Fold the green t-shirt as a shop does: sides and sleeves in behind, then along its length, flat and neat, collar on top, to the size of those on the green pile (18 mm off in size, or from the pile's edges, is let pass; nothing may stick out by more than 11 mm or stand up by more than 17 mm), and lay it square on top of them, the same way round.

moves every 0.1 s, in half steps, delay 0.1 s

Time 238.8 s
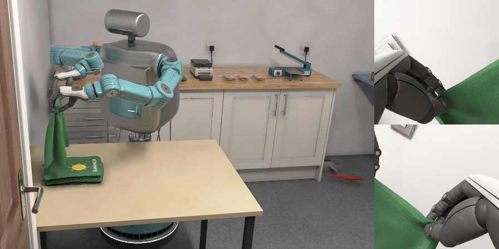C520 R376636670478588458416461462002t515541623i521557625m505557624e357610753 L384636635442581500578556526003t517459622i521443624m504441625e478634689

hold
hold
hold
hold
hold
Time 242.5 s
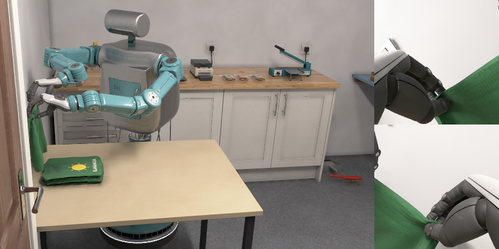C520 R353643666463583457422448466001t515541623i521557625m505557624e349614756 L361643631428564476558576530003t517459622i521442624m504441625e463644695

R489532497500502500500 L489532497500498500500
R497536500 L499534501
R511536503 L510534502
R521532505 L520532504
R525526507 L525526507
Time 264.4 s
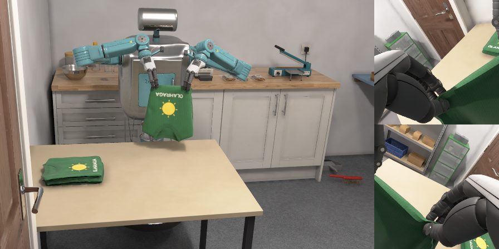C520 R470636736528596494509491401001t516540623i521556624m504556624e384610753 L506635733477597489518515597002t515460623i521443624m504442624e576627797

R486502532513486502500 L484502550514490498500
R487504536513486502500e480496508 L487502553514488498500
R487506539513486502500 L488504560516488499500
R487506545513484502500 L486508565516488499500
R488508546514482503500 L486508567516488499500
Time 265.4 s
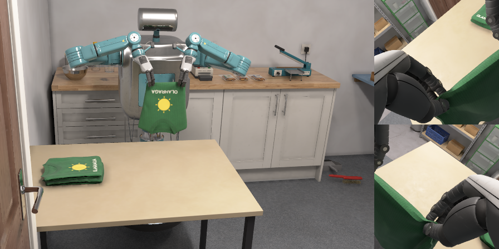C520 R464640759520596521535513407001t517540623i521556624m504556624e376612756 L499640765479597511497488599002t515460623i521443624m504442624e575620795

R495520527513494505500 L493520534514496501500
R496524520511496503500 L493524522513498502500
R498532515511498503500 L495532515513498502500
R498544510510500505500 L497544511511500500500
R498554507510500505500 L498554510511500500500
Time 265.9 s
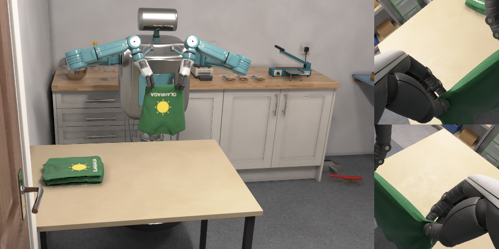C520 R463648764516594531537524410001t517540623i521556624m504556624e376616755 L498648772478595522494476597002t515460623i521443624m504442624e575622795

R500556506510500505500 L500556506511500500500
R498552504508500503500 L500552503508500500500
R500542503 L499542501
R500532497 L501532499
R503522489500502500500 L503522489
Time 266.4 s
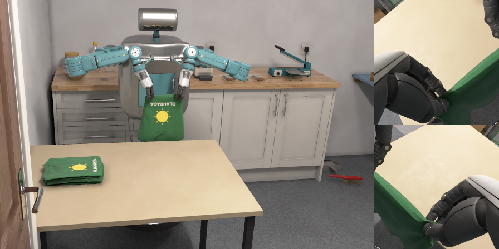C520 R462660765514592536536529412001t517540623i521556624m504556624e376623755 L498660773478594527494471595002t515460623i521443624m504442624e576630797

R504518480 L505518482500498500500
R505514470500502500500 L507514472
R506512465500502500500 L508512465500496500500
R509510462500504500500 L507510461500496500500
R510508461 L507508461
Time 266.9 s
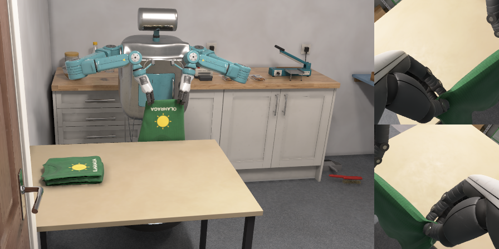C520 R464664758515592536534530411001t517540623i521556624m504556624e376626755 L499664765477593527492470595002t515460623i521443624m504442624e576632797

R509506459500504500500e506496497 L510506461500498500500
R507504461 L510504461500496500500
R507502463 L508502465
R508500468499502499500 L507500469
R505500482 L504500480499498501500
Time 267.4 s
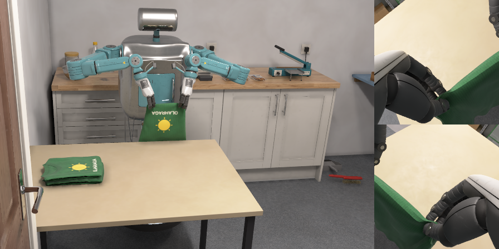C520 R466665748516592536532530410001t517540623i521556624m504556624e378626755 L501665756476593527491470595002t515460623i521443624m504442624e575633796

R502500493
L500500500
hold
hold
hold
hold
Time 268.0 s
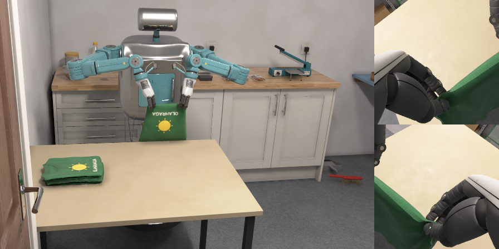C520 R466665747516592536532529410001t517540623i521556624m504556624e378626755 L501665755476593526490470595002t515460623i521443624m504442624e575633796

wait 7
R500502494500502500500 L502504493
R503506489 L503508489500498500500
R503512483 L503510483501496499500
R504514480500502500500 L505512482500496500500
R505514479 L505514479500496500500
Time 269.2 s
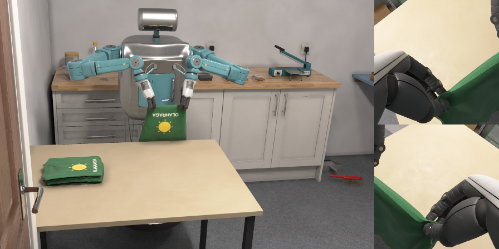C520 R467666745516592536531529410001t517540623i521556624m504556624e378627754 L502666752476593527488470595002t515460623i521443624m504442624e574634795

R507516478500502500500 L507516478500494500500
R507518475500502500500 L505518473499494499500
R504520472500504500500 L507520472499494499500
R505522470 L505522470500496500500e496502496
R508524468 L507524469500496500500
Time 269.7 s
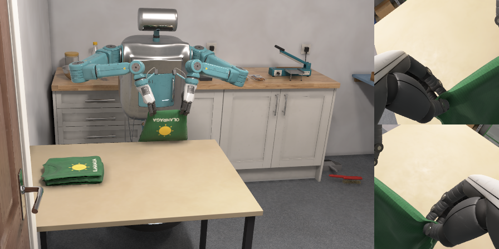C520 R468671738517592535529530409001t516540623i521556624m504556624e380630754 L503671746475593525484470594002t515460623i521443624m504442624e573635794

R508526465500502500500 L508524465499496501500
R507526463 L508526465499496501500
R507528463 L510530464500496500500
R509530462497502500500 L509530462
R509532459 L509532459
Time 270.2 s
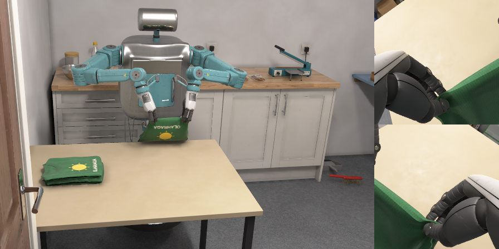C520 R470678729517592535528530409001t516540623i521556624m504556624e384633753 L505678736474593525481470593002t515460623i521443624m504442624e570638793

R509532459e519508496 L509532459
R509534459e521506497 L510534458
R510534458500500500500 L510534458
R509536456 L510536458
R510536458 L509536459
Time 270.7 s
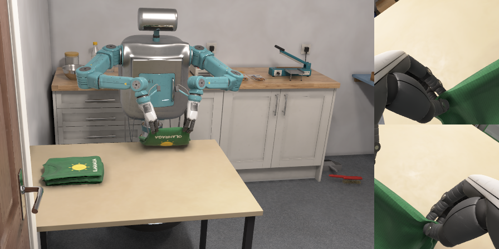C520 R472687718517592535527530409001t516540623i521556624m504556624e390636752 L508687726474593525481470593002t515460623i521443624m504442624e565641790

R507536461 L510536461
R507534463 L509534462
R507532466 L507532466
R508530468 L507532469
R507528472497500500500 L507530472497498500500
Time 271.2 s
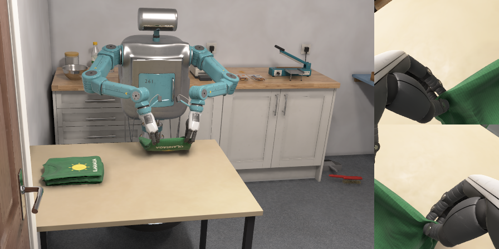C520 R474696708517592535527530409001t516540623i521556624m504556624e397640752 L510696716474593525481470593002t515460623i521443624m504442624e559644787

R505528473 L507528475496498498500
R504526477496500498500 L504524477496500498500
R505524482 L504522480496500498500
R503520483496502498500 L503522483496500498500
R502518485496502498500 L503520486496500498500
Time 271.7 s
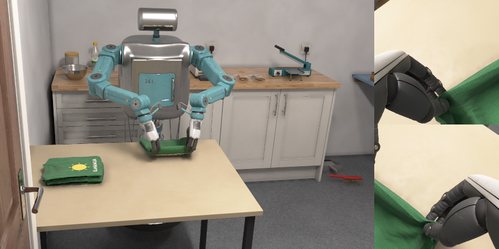C520 R476702702518593533528528408001t516540623i521556624m504556624e402643752 L511702710474594522480473594002t515460623i521443624m504442624e555647786

R503518486496500498500 L502516487494500500500
R503514489496500498500 L502514490
R503508494 L502508493
hold
hold
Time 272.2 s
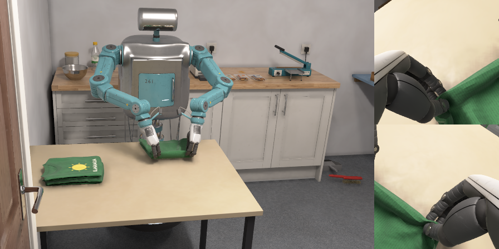C520 R476706699519593530527525407001t516540623i521556624m504556624e403645753 L511706707475595519480475595002t515460623i521443624m504442624e553648786

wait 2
R499500499 L501500499i499507498
R500500497t500504498i500498499m500502500 Lt501497498i499501499m500499500
R500498494497500500500t499490501i500510501m500512501 L502500496497500500500t500510501i500491501m500490501
R502498496t499481501i500517501m500515501 L502498496t500520501i500484501m500485501
R502498496497500500500t499479501i500517501m500515501 L502500496497500500500t500521502i500484501m500487501
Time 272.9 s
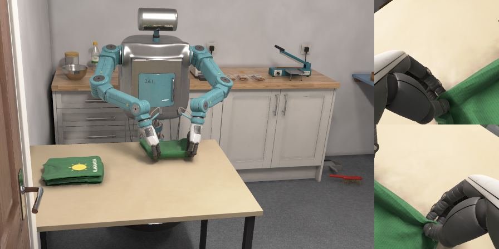C520 R476706699519594529527523407012t516536624i521561625m504563625e404645753 L512706706475595518480477595013t515465623i521438625m504436625e553648786

R502500496t499487500i500510500 L500498494t500513501
R502498496496500498500 L500500494496500498500t500505500i500497500
R502498496t500499500 L500498494496500498500
R500496494494500497500 L502496496493500498500
R502492493492500497500 L500492494493500498500
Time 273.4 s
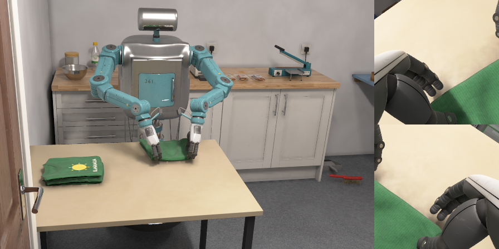C520 R477705698520594527527521406041t515519624i521575625m504574626e403645753 L512705705475596515480479596040t515481624i521426625m504426626e554648786

R500488494492500497500 L502490496493500498500
R500486497493500498500 L500486497493500498500
R499482501493500498500 L500480500493500498500e517488503
R500478506e483486497 L500476506494500500500
R498472510496500498500e480482496 L498470510496500498500
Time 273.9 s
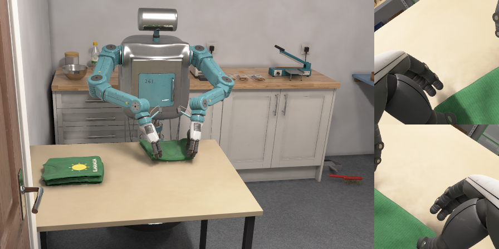C520 R477702697522595520528514405041t515519624i521575625m504574626e400643752 L512702704477597509480486597040t515481624i521426625m504426626e557646787

R497464514496500498500 L497466514496500498500
R495460518496500498500 L497460517496500498500
R495460518496500498500 L496460520497500500500
R497474514 L497474514
hold
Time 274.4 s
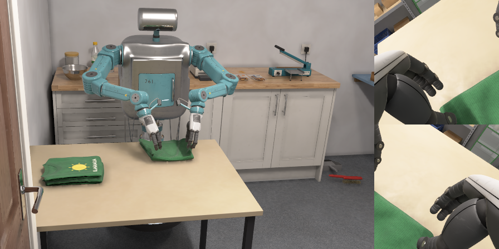C520 R476693700523596516528509404041t515519624i521575625m504574626e394640752 L511692708478597505479490597040t515481624i521426625m504426626e562643788

L500500500500500500500
hold
hold
R497496511499500501500 L500498511497500500500
R493494522496498501500 L498496524496500498500
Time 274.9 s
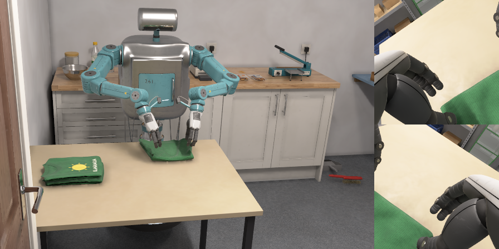C520 R476692701523596516528510404041t515519624i521575625m504574626e393640752 L511692708478597505480490597040t515481624i521426625m504426626e562643789

R490494531494498500500 L497494532494502497500
R489496535494500500500 L494494535494502497500
R486496538493500501500 L494494538494502497500
R486494540492500500500 L496494542493502495500
R485494546492498500500e467498509 L494494546493502495500
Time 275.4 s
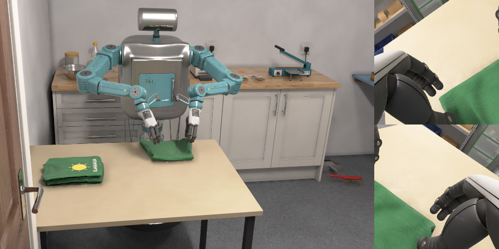C520 R473690709523597511529504404041t515519624i521575625m504574626e385640754 L510690717480598500481496598040t515481624i521426625m504426626e568645794

R485496549490498501500e470498509 L494496549493502495500
R484496550490498501500e468502510 L494498552493502495500
R482500552490500501500e470506512 L494500555490504495500
R482500552490500501500 L492500556490504495500
R482500555490498501500 L492500556490502495500e520502522
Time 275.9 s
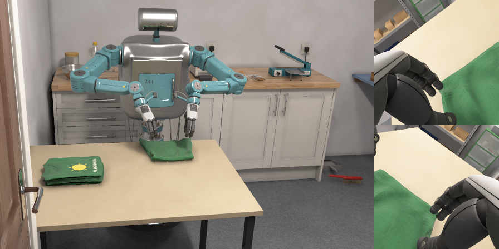C520 R469690722522597502529495405041t515519624i521575625m504574626e378641757 L509690730484598492483505598040t515481624i521426625m504426626e574647800

R482502555490498501500 L494500555492502494500
R482504555489500502500 L494500555492502494500
R484506553489500502500 L494506555493504495500
R485510552490500504500 L494512555492504497500
R484516547491502502500 L495516551492502497500
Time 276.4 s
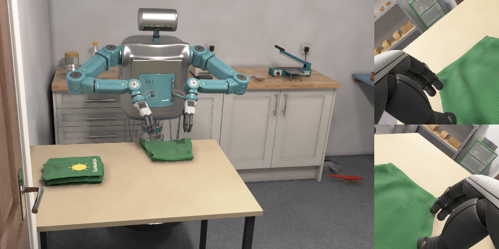C520 R465690736521597492530486406041t515519624i521575625m504574626e373645760 L508690744488598484486514598040t515481624i521426625m504426626e578649806

R485518546491502502500e497516508 L494518549493502495500
R486518543491500502500 L493518545493502495500
R489518541491500502500 L494520544493502495500
R489522538493502504500 L496522539494502497500
R490520534493502504500 L496520534494502497500e501512513
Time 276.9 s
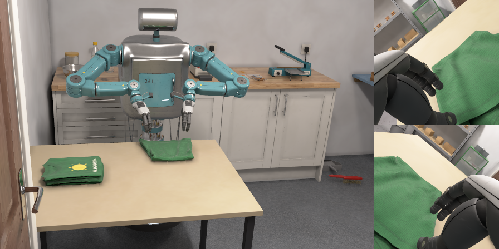C520 R461695747519597484529479407041t515519624i521575625m504574626e373650763 L506695756491597478488521597040t515481624i521426625m504426626e579655811

R492518529494500503500 L497518530494502497500
R493514522496500501500 L496514525
R497508514 L498508515499500499500
L498504504
L500502500
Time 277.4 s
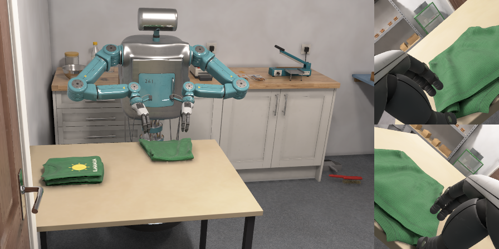C520 R459698752517596480529476408041t515519624i521575625m504574626e373654765 L506698762493596474489525596040t515481624i521426625m504426626e579657813

hold
hold
R497508497 L502506496
R496516496501502501500 L503514492503498500500
R496522493503504503500 L505522490506496500500
R496524493506504503500 L503524489506496500500
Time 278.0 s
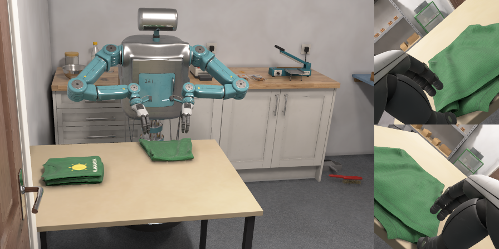C520 R459700752516597480528476407041t515519624i521575625m504574626e373655765 L506700761493597476488523597040t515481624i521426625m504426626e579657813

R496526493506504503500e503502497 L505524487507496499500
R496526493506506503500e507502496 L503524489507496499500
R499522493506504503500 L503522492504496499500
R500520494 L502520493504496499500
R502516496501502501500 L502516496
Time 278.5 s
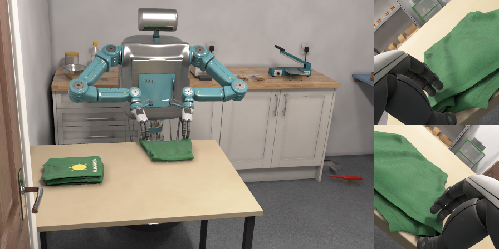C520 R458707750513598485526482405041t515519624i521575625m504574626e374656765 L507706759495598480485519597040t515481624i521426625m504426626e577659812

R502514496 L502514496
R500510497 L500510497
R500508497 L500508497
hold
hold
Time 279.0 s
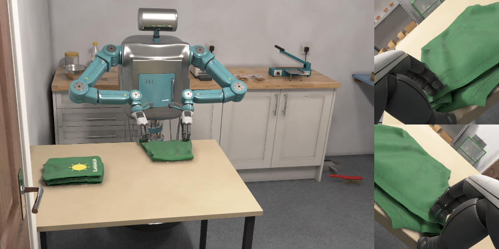C520 R458710749512598485525482405041t515519624i521575625m504574626e374657765 L507709758495598481484518597040t515481624i521426625m504426626e576660812

hold
hold
hold
Lm501500499
hold
hold
hold
Lm500500501
hold
hold
Lm499500500
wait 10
Lm501500500
hold
hold
hold
hold
hold
hold
Lm499499499
hold
Lm499500500
Lm500500501
hold
hold
hold
hold
hold
Lm500501500
hold
hold
hold
hold
hold
hold
hold
Lm500499500
hold
hold
hold
hold
hold
hold
hold
Lm501500500
hold
hold
hold
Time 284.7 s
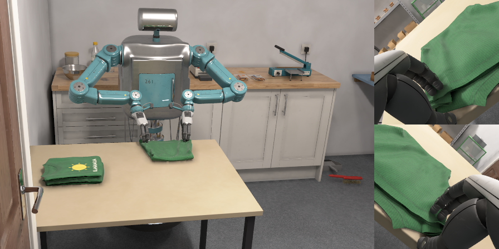C520 R458710749512598485525482405041t515519624i521575625m504574626e374657765 L507709758495598481484518597040t515481624i521426625m504426625e577660812

Lm499500500
hold
hold
hold
hold
hold
hold
hold
Lm500501500
hold
hold
hold
hold
hold
hold
hold
Lm500499500
hold
hold
hold
hold
hold
hold
hold
Lm501500500
hold
hold
Lm499500500
hold
hold
hold
hold
hold
hold
hold
Lm501501500
hold
hold
hold
hold
Lm499500500
hold
hold
hold
Lm500499500
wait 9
Rt500502500i500498500m500497500 Lt500498500i500502500m500502500
R500500497t500505500i500496500m500494500 L500500497t500495500i500505500m500505500
R502500496i500496500 L502500496i500505500
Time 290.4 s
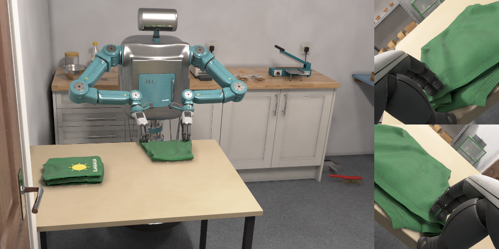C520 R458710749512598485525482405038t515520624i521574625m504573626e374657765 L507709758495598481484518597039t515480624i521427625m504426625e576660812

R502500496t500504500i500496500m500494500 L502500496t500496500i500505500m500505500
R502500496t500503500i500496500m500494499 L502500496t500496500i500505500m500505500
Rt500503500i500496500m500494499 L502500496i500505500m500505500
R502500496t500504500i500496500m500495500 L500500494t500496500i500505500m500505500e500494494
R502500496t500504500i500496500m500496500 Lt500496500i500505500m500505500e500494494
